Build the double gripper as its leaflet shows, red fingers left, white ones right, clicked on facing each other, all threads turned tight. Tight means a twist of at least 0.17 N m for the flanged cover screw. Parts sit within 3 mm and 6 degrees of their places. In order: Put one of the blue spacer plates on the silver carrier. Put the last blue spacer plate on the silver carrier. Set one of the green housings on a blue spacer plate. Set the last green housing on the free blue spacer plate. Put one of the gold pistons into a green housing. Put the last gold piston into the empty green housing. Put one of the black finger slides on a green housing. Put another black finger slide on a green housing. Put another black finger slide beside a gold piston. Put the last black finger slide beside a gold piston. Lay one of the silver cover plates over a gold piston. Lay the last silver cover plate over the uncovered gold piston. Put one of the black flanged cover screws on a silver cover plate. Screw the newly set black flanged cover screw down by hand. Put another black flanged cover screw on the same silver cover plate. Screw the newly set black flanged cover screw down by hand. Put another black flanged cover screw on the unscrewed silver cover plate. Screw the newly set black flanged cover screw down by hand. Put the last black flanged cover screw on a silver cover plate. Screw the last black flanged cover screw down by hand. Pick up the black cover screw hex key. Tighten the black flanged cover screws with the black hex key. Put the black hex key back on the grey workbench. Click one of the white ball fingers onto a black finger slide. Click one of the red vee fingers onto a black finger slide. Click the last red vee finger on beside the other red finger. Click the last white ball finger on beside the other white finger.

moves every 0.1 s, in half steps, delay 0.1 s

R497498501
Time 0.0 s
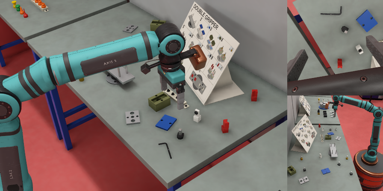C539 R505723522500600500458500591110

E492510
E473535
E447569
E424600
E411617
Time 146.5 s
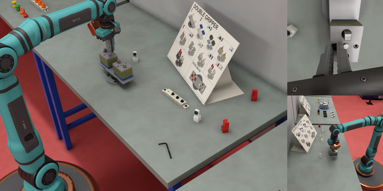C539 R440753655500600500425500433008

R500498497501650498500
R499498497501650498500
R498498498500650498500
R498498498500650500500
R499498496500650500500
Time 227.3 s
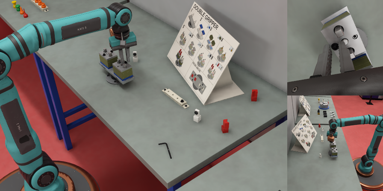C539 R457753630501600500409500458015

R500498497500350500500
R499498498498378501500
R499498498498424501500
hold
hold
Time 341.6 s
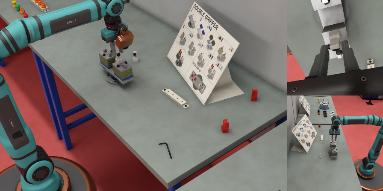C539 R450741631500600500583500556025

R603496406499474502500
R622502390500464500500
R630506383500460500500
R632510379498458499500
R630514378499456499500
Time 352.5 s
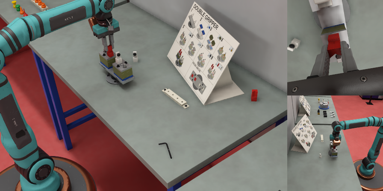C539 R439746648500600500418500443021

hold
hold
R497490498500500500510
R497490498500500500508
hold
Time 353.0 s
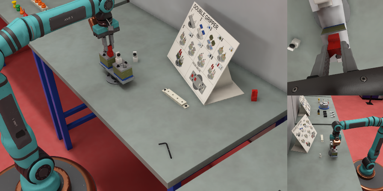C539 R439746648500600500418500443022

hold
R501488498
R499466497
R502438494
R507410486
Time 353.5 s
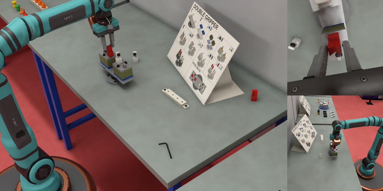C539 R439744648500600500418500443029

R525398464500500500515
R551398430
R575416399
R594442375
R606468364
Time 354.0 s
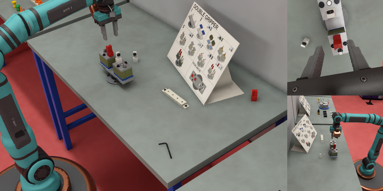C539 R445726639500600501418500443044

R613488362
R621502365
R624510370
R630516376498504499500
R632520383500510500500
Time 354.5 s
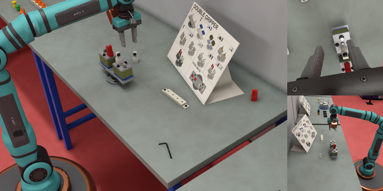C539 R468722613499600501418500443044

R636526387503520502500
R639530393509530504500
R641532397511536505500
R641532399513540505500
R643532400513542505500
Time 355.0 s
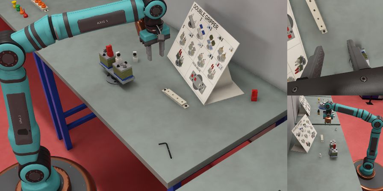C539 R495727591497600506411500455044

R643532399514542504500
R644532400516542504500
R643532401516542503500
R645532406516542502500
R646532411514542501500
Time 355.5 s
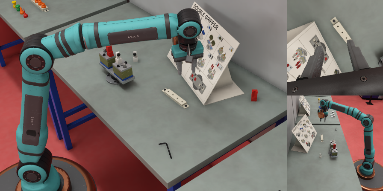C539 R524734571496598517402500482044

R654530426514542498500
R662530444514540497500
R666530475512532498500
R665528511508520498500
R660530550
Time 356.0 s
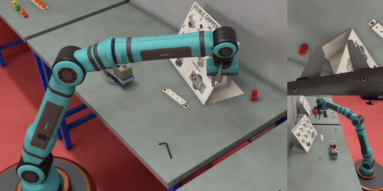C539 R555740557502596528401500510044

R648534582
R629550597
R607576602
R579592590
R550592568
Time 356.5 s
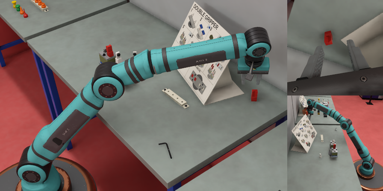C539 R585749570504596529401500514044

R524568541
R507538521
hold
hold
hold
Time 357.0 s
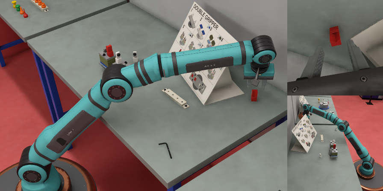C539 R591762579504596529401500514044

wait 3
R496496501
hold
hold
R497514506500498500500
R498534512500496500500
R498546516
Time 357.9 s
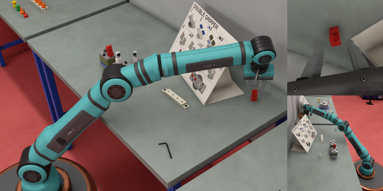C539 R591764580504596529401500514044

R498542516
R498530512
R497520508
hold
hold
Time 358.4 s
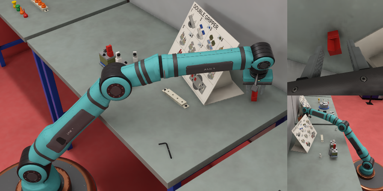C539 R592772582504596529401500512044

R498498500
R498496500500500500460
R498498500500500500460
R498496500500500500464
hold
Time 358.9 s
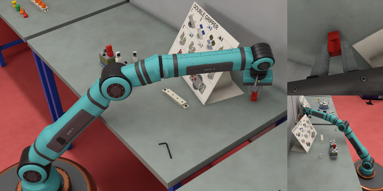C539 R592772583503596529401500512021

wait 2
R496478497
R495462489
R486444465
R474438439
R458436404500498500500
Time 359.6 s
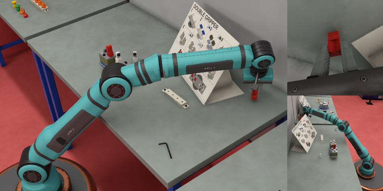C539 R591768581503596529401500512021

R447436378500494500500
R439442360500486500500
R435448352500480500500
R432450352500476500500
R425448357500476500500
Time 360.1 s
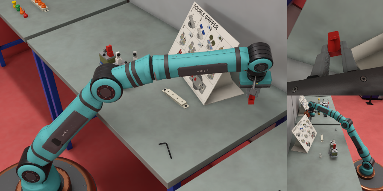C539 R582756558502595530400500506021

R406440377498476500500
R388436406498476500500
R371434467498474500500
R366438525498474502500
R371446579500474502500
